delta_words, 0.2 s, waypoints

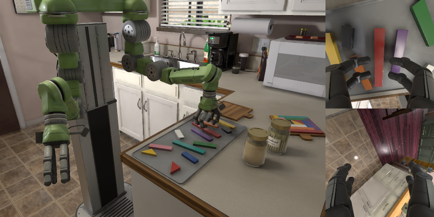R -287 428 489, 15 79 -60, 33 -61 -72, 126, tips 18 -74 147, 18 74 147, -18 74 147, -18 -74 147. L 211 518 965, 0 100 -1, -81 0 -58, 38, tips 18 27 131, 18 -27 131, -18 -27 131, -18 27 131. Base. Camera 1517, 0 41 91, 100 0 0

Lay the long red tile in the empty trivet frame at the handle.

R right 0i500500500m500500500r500500500 L left 2 down 2 away 6 tipaway 0 open 1t500500500i500500500m500500500r500500500 B500500500
